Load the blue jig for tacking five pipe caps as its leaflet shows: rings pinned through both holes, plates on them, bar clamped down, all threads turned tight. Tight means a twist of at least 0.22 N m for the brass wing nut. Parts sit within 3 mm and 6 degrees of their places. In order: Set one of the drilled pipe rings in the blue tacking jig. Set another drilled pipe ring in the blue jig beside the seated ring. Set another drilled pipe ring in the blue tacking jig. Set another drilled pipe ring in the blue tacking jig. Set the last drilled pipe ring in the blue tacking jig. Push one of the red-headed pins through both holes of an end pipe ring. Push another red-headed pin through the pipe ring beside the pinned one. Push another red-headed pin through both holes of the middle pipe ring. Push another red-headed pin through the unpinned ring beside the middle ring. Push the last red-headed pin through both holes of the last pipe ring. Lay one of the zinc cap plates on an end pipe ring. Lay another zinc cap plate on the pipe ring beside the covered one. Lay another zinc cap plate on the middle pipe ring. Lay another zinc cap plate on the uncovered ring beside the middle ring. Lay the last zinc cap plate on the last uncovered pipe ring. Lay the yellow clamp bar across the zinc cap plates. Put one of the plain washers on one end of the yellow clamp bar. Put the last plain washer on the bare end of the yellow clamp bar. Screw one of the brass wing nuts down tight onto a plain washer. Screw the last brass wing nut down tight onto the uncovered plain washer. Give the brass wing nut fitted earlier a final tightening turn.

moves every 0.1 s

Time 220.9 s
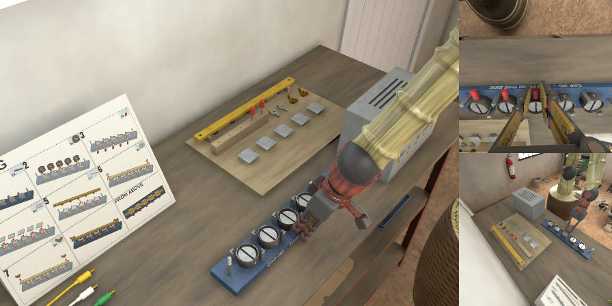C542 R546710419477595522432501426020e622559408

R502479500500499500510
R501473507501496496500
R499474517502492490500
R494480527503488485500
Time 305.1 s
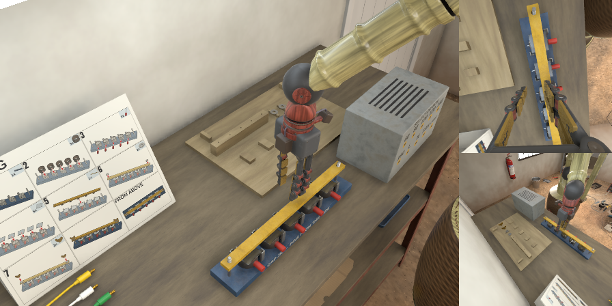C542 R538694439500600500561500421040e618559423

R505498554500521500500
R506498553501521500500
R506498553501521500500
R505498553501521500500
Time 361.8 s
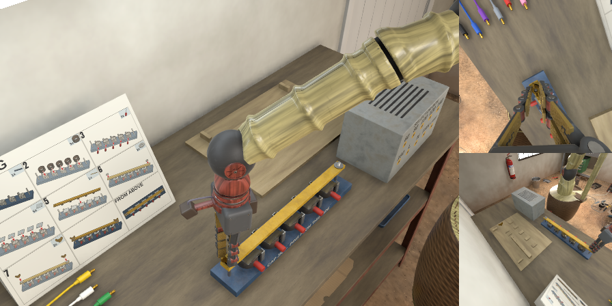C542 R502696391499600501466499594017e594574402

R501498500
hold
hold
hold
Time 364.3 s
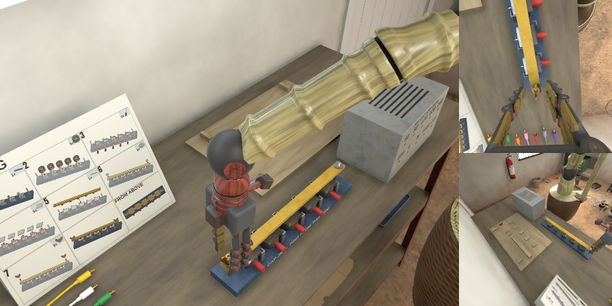C542 R502696392499600501570502429048e594574402

R502498499501444500500
R501497499501444500500
R501498500501444500500
R502498500501443500500
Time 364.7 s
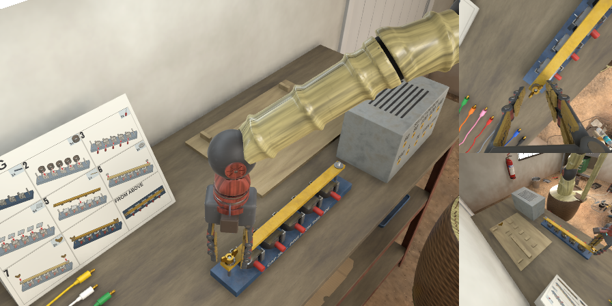C542 R502696392499600501600501504048e595574402

R502498500501443500500
R502498499501444500500
R502498499501444500500
R502498499501444499500
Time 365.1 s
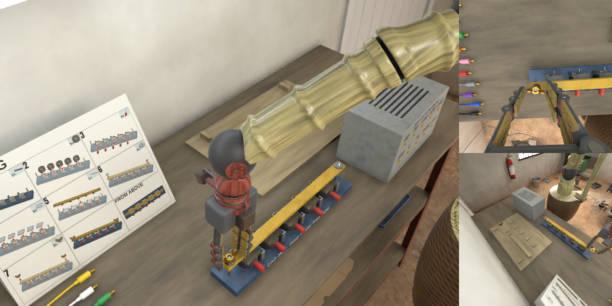C542 R502696391499600501563500578048e595574402

R501498500501444499500
R501499500501456500461
R501498500500478501500
hold
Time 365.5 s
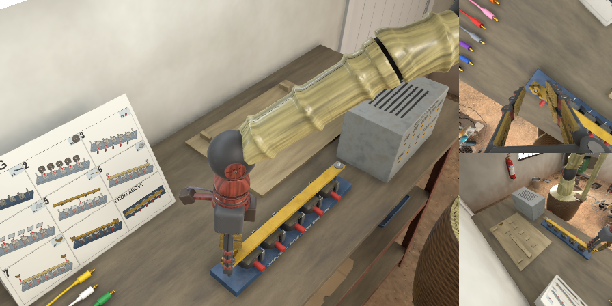C542 R502696391499600501507499600048e595574402

R502498500500500500500
hold
hold
hold
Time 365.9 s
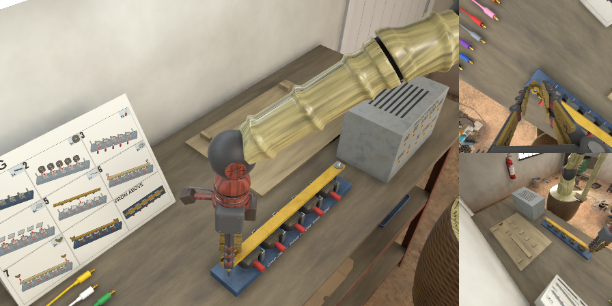C542 R502696392499600501507499600027e594574402

hold
hold
hold
hold
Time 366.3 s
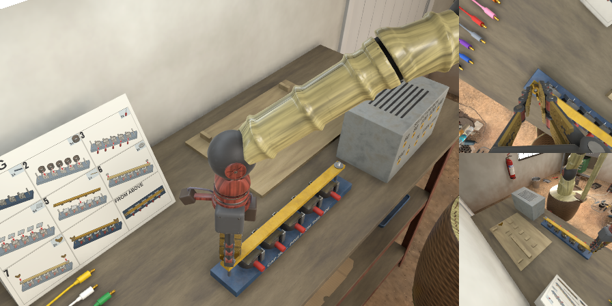C542 R502697392499600501507499600015e594574402

hold
R501497500500513500500
R501497500500535500500
R501497500499551501500
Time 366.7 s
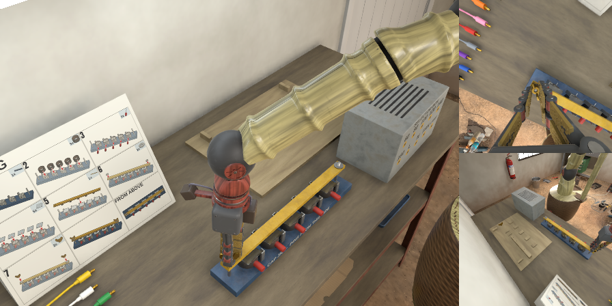C542 R502697391499600501530499595015e594574402

R501497500499556501500
R501497500499556501500
R501497500499556501500
R501497500499556501500
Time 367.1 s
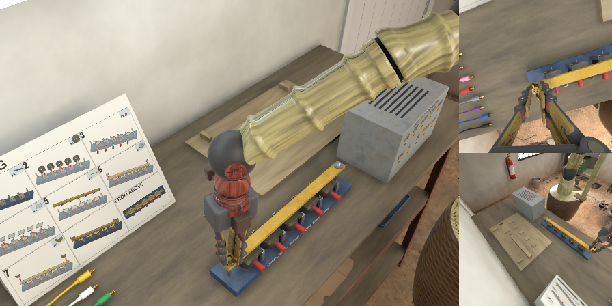C542 R502697391499600501591501542015e595574402

R502497500499557500500
R502497500499557500500
R502497500499556501500
R502497500499556501500
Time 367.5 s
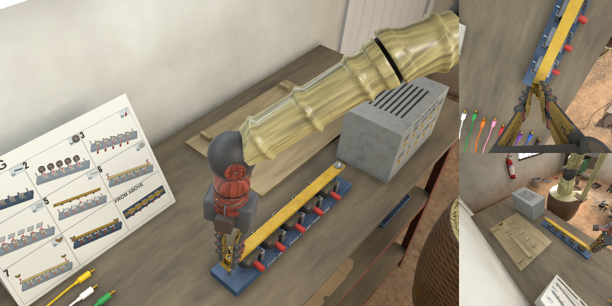C542 R502697392499600502595502470015e595574402

R502497500498557501500
R502497500498557501500
R502497500499556501500
R502497500499556500500
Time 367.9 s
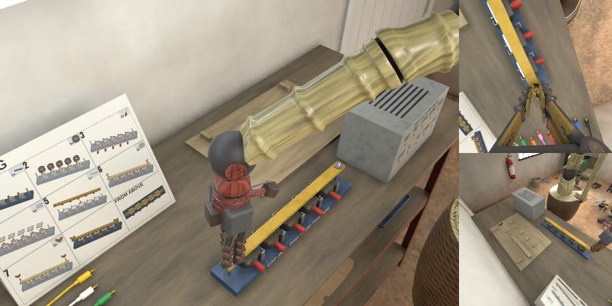C542 R502697392499600502532502405015e595574402

R502497500498557501500
R502497500498557501500
R502497500498557501500
R502497500499556501500
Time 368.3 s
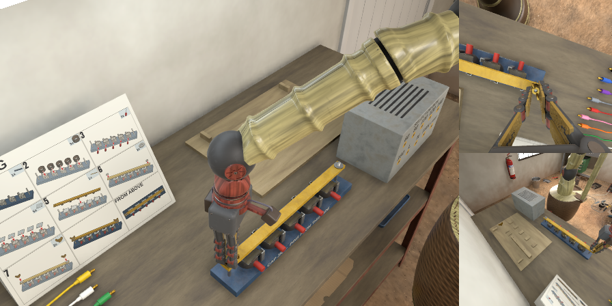C542 R502697392499600502451501413015e594574402

R502497499499556501500
R502497499499557501500
R502497499499557501500
R502497499498556501500
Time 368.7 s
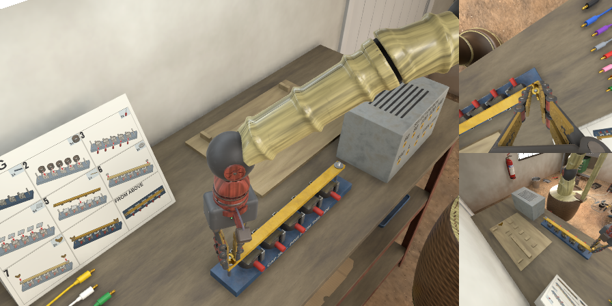C542 R502697392500600502402500478015e594575402

R502497499498556502500
R502497499499557502500
R502497499499557501500
R502497499499556501500
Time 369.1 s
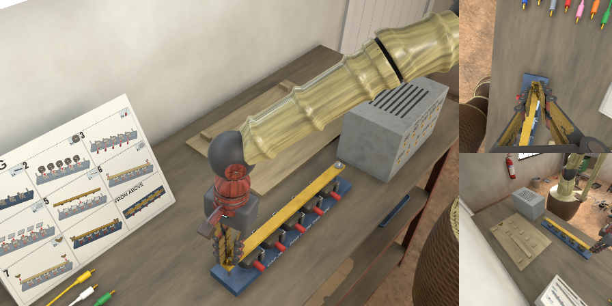C542 R502697392499600501419499558015e595574402

R501498499499556501500
R501498499499544500500
R501497500499522500500
hold
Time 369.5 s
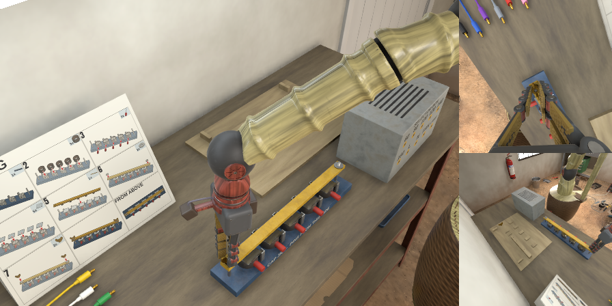C542 R502697392499600501465499594015e594575402

hold
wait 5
R501497500500500501519
hold
hold
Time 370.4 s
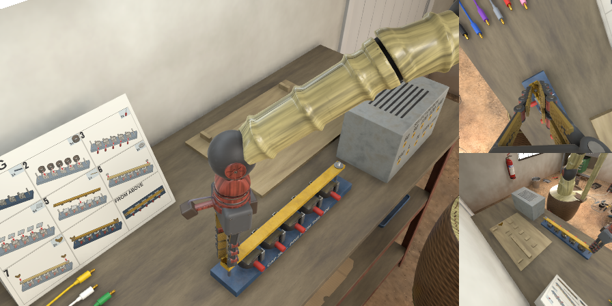C542 R502697392499600501466499594016e594575402

hold
R502498499
hold
hold
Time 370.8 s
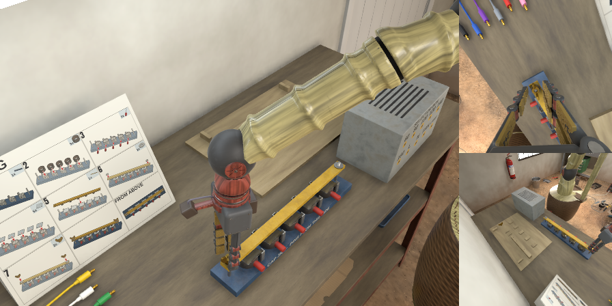C542 R502696391499600501466499594034e595574402

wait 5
R502499500
hold
R502499500
hold
hold
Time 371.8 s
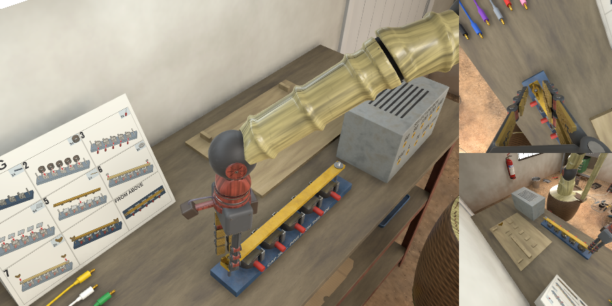C542 R502697391499600501466499594034e595574402

R501488500
R502479500
R503476503500499500500
R506482510500497500500
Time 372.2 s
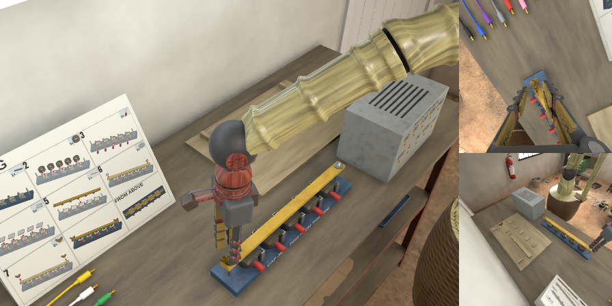C542 R503691392499600501466499594034e597572403

R510488524501492500500
R515493538501487500500
R518496547500484499500
R520498551500483499500
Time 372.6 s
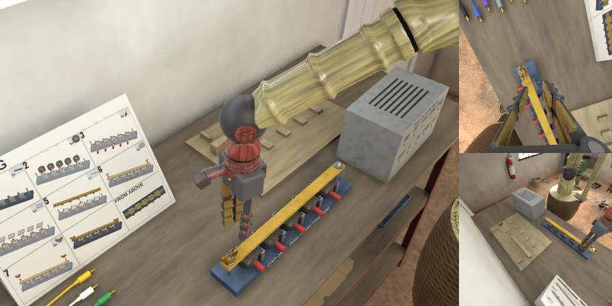C542 R507688404499600501453499588034e602568409

R520499551500482500500
R520498551501482500500
R521498551501482500500
R520498551501482500500
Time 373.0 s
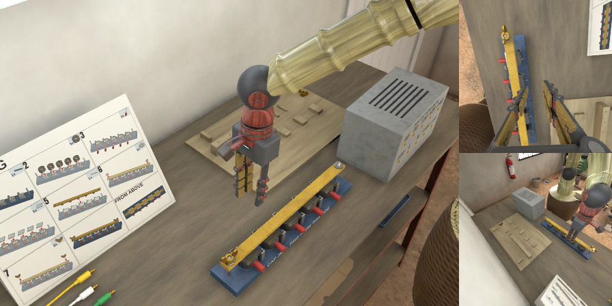C542 R516688429499600500429499571034e607565418

R520498551501483500500
R520498552501483500500
R521498552501482499500
R521498551501482499500
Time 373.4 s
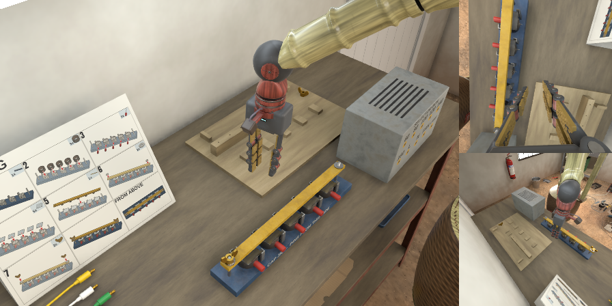C542 R523688449499600499415499553034e611564427

R520498551502482500500
R520498551502482500500
R520498552501482500500
R520498552501483500500
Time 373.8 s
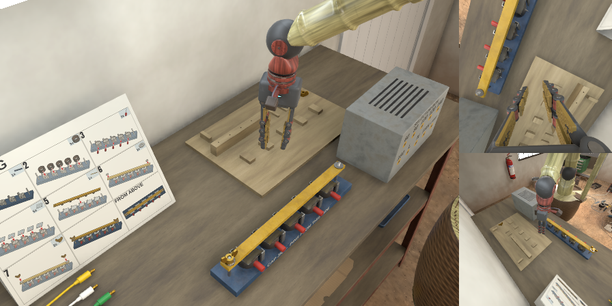C542 R531688474499600499403499525034e614564436

R520498552501483499500
R520498551501482499500
R520498551501482500500
R521499551501482500500
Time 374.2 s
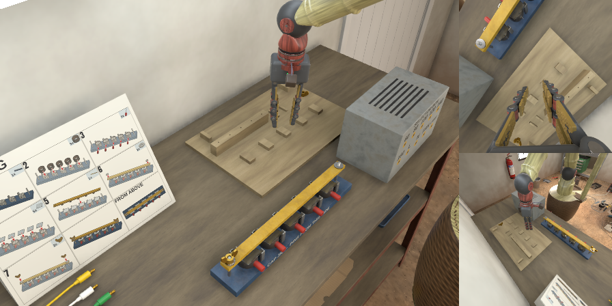C542 R539688496499600499400499499034e616565446

R520498551501482500500
R520498551501482500500
R520498551502482500500
R520498551502483499500
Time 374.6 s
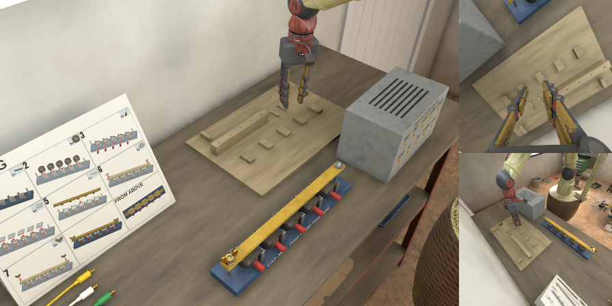C542 R547688519499600499404499472034e617569456

R520498551501483499500
R520499551501482500500
R520499551501482500500
R521499550501483500500
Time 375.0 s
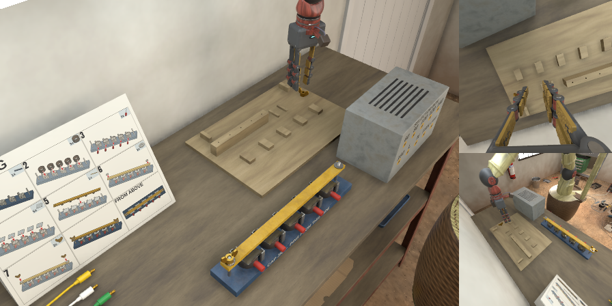C542 R554688538500600499413499451034e618575468

R519504548501484500500
R517513543501485500500
R513528531501489500500
R509538519501493500500
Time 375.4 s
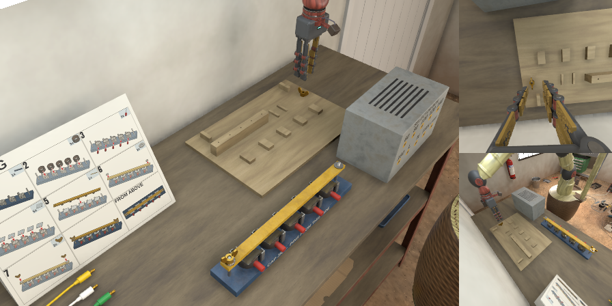C542 R562694560500600499427499431034e618584480

R504535507
R502523501
R501510498
R501502498501500500500
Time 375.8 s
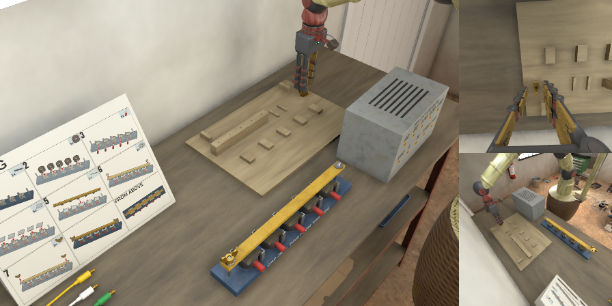C542 R563706562500600499429500429034e617589483

hold
hold
hold
hold
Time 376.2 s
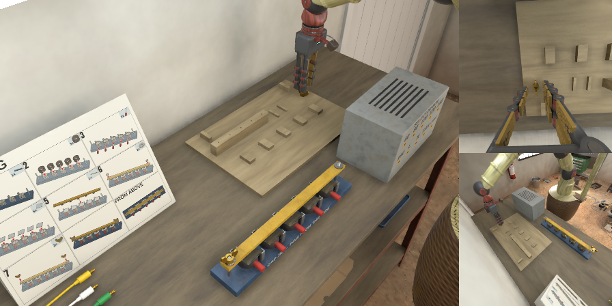C542 R562706562500600500429500429034e617589483

R501505500500499500493
R500512500
R500516500
R500513500
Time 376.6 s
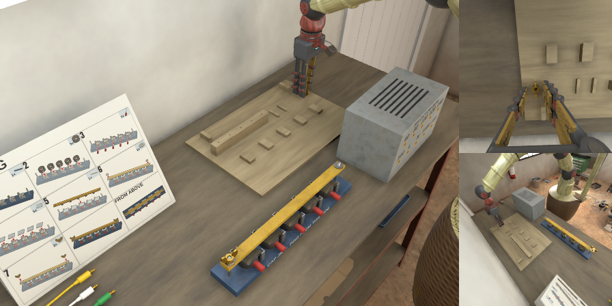C542 R562711562501600500430500429033e616592485

R501507499
hold
hold
R502498500500500500482
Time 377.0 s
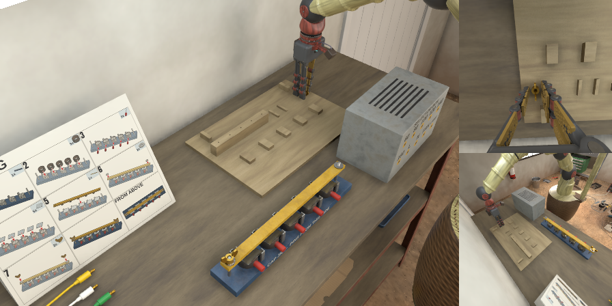C542 R562712562500600500430500429027e615593485

hold
hold
hold
hold
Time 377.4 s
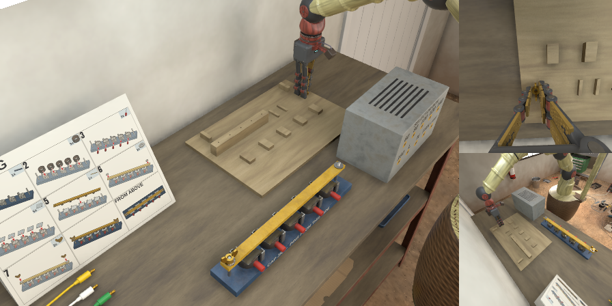C542 R562713562501600500430500429016e615593485

hold
R501498499
hold
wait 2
R501487499
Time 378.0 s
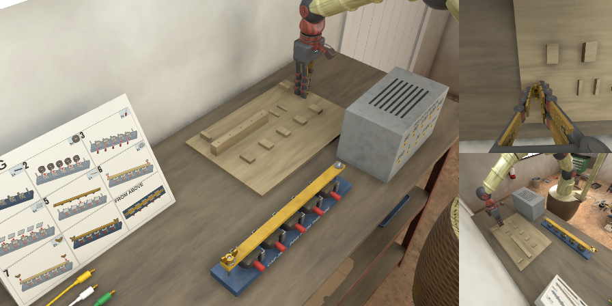C542 R562712562501600500430500429015e615593485

R501475499
R501460497500497501500
R502453492500494500500
R501452485500487500500
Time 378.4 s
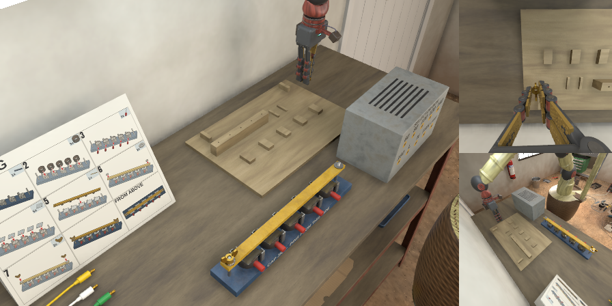C542 R562696560500600501435501424015e618585481

R499460475500479500500
R498475465500470500500
R498488458500463499500
R499496453499458499500
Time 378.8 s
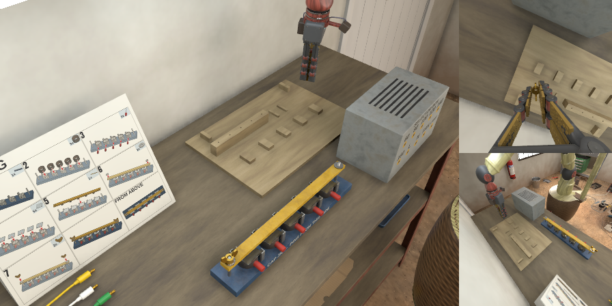C542 R561687544500600501477501403015e621574470

R499498450499455500500
R500498449499454500500
R502498449500454500500
R503498450500454500500
